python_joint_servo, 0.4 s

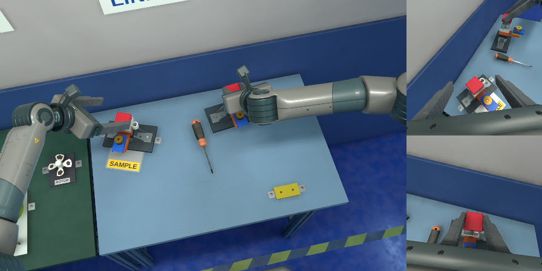R joints 78 16 -94 97 -147 76 84, 742 16 157, 69 7 -72, 10 -100 0, 43. L joints 71 61 -73 83 -73 57 -43, 720 380 198, 37 -53 -76, -82 -57 0, 104. Torso joints 763. Base. Camera 154 213 1123, 43 -7 -90, -22 -98 -3
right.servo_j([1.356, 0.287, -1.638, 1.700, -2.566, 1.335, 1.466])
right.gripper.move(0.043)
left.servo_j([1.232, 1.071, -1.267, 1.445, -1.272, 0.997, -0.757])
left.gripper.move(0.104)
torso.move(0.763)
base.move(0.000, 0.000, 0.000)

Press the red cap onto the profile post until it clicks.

right.servo_j([1.352, 0.288, -1.640, 1.698, -2.570, 1.332, 1.467])
right.gripper.move(0.034)
left.servo_j([1.232, 1.071, -1.267, 1.446, -1.273, 0.997, -0.756])
